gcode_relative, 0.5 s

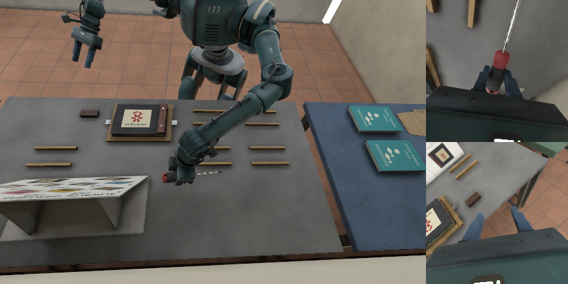R 452 -358 998, 71 0 -71, 0 -100 0, 60. L 632 247 935, 17 -20 -97, 77 64 1, 33. Base. Camera 814 436 1583, -48 -21 -85, -51 86 7

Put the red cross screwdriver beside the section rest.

T2 G91 G1 X-1.1 Y0.0 Z-26.2 A0.2 B0.0 C-0.2 S0.3
